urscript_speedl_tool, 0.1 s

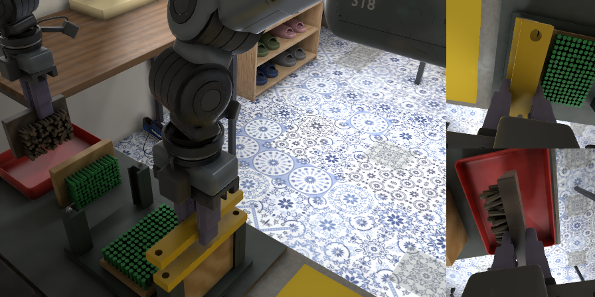R -343 462 753, 0 100 0, -78 0 63, 15. L -35 446 433, 0 100 0, -78 0 63, 25. Base. Camera 1488, 0 60 80, 100 1 0

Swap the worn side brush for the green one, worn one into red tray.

speedl(in_tool([0.000, 0.000, 0.044, 0.00, 0.00, 0.00]), a=5) # right
rq_move(255) # right
speedl(in_tool([0.000, 0.000, 0.000, 0.00, 0.00, 0.00]), a=5) # left
rq_move(255) # left
set_base([0.000, 0.000, 0.00])
